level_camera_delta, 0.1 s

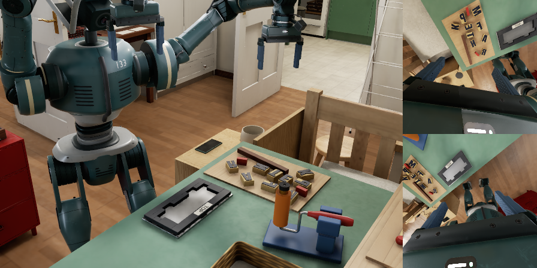R -159 298 1069, 0 100 0, -88 0 -47, 110. L 245 399 1304, -1 100 -7, -97 -3 -25, 110. Base. Camera 1627, 0 44 90, 100 -1 0

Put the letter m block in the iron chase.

R500500500500500500500 L528533518497521500500 B500500500
